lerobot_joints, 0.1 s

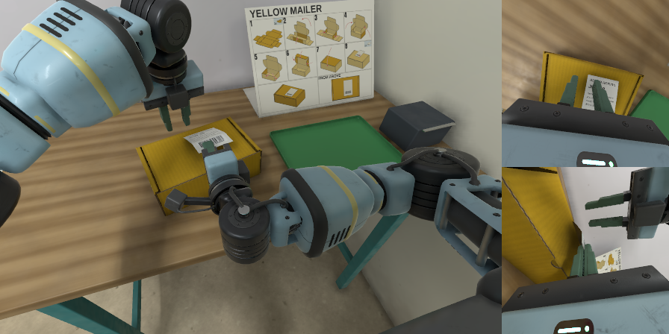R joints 98 26 -91 119 -18 -88 -1, 579 -48 935, 99 8 -9, 9 2 100, 0. L joints 121 -3 -73 50 67 -97 64, 662 4 956, 23 6 -97, 25 -97 0, 28. Torso joints 354. Base. Head -17 46. Camera 209 -24 1255, 66 -20 -72, -29 -96 0
{"right_j1.pos": 98.2, "right_j2.pos": 26.4, "right_j3.pos": -91.1, "right_j4.pos": 119.1, "right_j5.pos": -18.1, "right_j6.pos": -88.2, "right_j7.pos": -0.8, "right_grip.pos": 0, "left_j1.pos": 121.0, "left_j2.pos": -2.7, "left_j3.pos": -73.1, "left_j4.pos": 50.0, "left_j5.pos": 66.5, "left_j6.pos": -97.4, "left_j7.pos": 63.9, "left_grip.pos": 26, "t1.pos": 353.7, "forward.pos": 0.0, "left.pos": 0.0, "turn_left.pos": 0.0, "pan.pos": -16.9, "tilt.pos": 46.0}

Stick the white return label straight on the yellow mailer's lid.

{"right_j1.pos": 97.9, "right_j2.pos": 26.4, "right_j3.pos": -92.8, "right_j4.pos": 118.3, "right_j5.pos": -19.2, "right_j6.pos": -87.9, "right_j7.pos": 0.9, "right_grip.pos": 3, "left_j1.pos": 121.6, "left_j2.pos": -9.2, "left_j3.pos": -73.7, "left_j4.pos": 39.0, "left_j5.pos": 65.6, "left_j6.pos": -94.1, "left_j7.pos": 60.3, "left_grip.pos": 26, "t1.pos": 353.5, "forward.pos": -0.1, "left.pos": 0.1, "turn_left.pos": 0.0, "pan.pos": -16.8, "tilt.pos": 46.0}
